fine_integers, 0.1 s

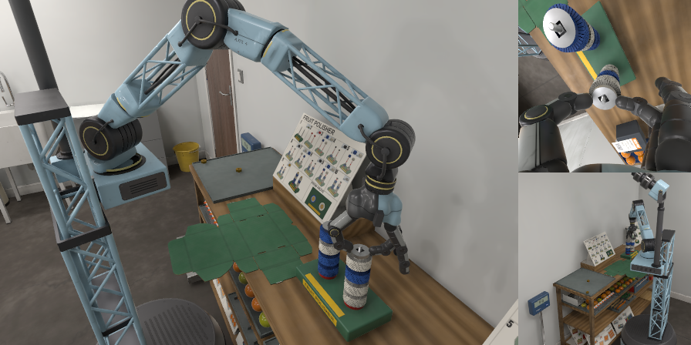R 430 -676 212, -8 8 -99, 73 -68 -12, 35, tips 0 -31 158, 30 94 176, 0 27 160, -30 95 177. Base. Camera -86 -1053 740, 48 75 -45, 83 -56 -5
43048,-67638,21245,-27837,-12068,666,3521,0,-3107,15824,3034,9413,17621,0,2745,15955,-3035,9501,17662,0,0,0

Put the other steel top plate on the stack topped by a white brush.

43056,-67663,20719,-27847,-12072,661,2063,0,-2316,15428,3034,9414,17606,0,1740,15640,-3034,9492,17669,7,-9,4
